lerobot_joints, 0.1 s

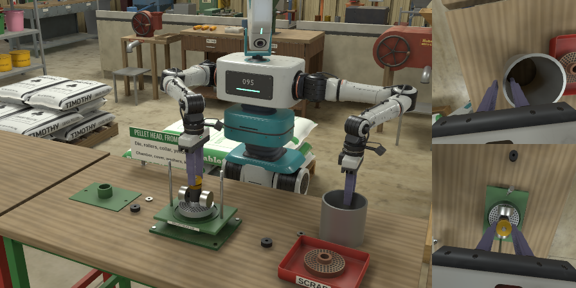R joints 98 -2 -97 49 101 -89 138, 560 13 187, 0 0 -100, 100 6 0, 41. L joints 95 99 -102 119 86 -85 -66, 307 463 111, 0 0 -100, 100 6 0, 34. Torso joints 383. Base. Camera 1768 793 879, -80 -47 -37, -50 87 -1
{"right_j1.pos": 97.5, "right_j2.pos": -2.4, "right_j3.pos": -97.0, "right_j4.pos": 49.2, "right_j5.pos": 100.6, "right_j6.pos": -89.5, "right_j7.pos": 137.6, "right_grip.pos": 32, "left_j1.pos": 95.4, "left_j2.pos": 98.9, "left_j3.pos": -102.1, "left_j4.pos": 119.4, "left_j5.pos": 86.0, "left_j6.pos": -84.7, "left_j7.pos": -65.8, "left_grip.pos": 27, "t1.pos": 382.5, "forward.pos": 0.0, "left.pos": 0.0, "turn_left.pos": 0.0}

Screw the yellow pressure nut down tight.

{"right_j1.pos": 97.7, "right_j2.pos": -2.4, "right_j3.pos": -97.2, "right_j4.pos": 49.4, "right_j5.pos": 100.3, "right_j6.pos": -89.4, "right_j7.pos": 139.3, "right_grip.pos": 46, "left_j1.pos": 94.6, "left_j2.pos": 98.5, "left_j3.pos": -102.8, "left_j4.pos": 119.2, "left_j5.pos": 85.5, "left_j6.pos": -83.3, "left_j7.pos": -65.5, "left_grip.pos": 0, "t1.pos": 382.6, "forward.pos": 0.0, "left.pos": -0.1, "turn_left.pos": 0.0}
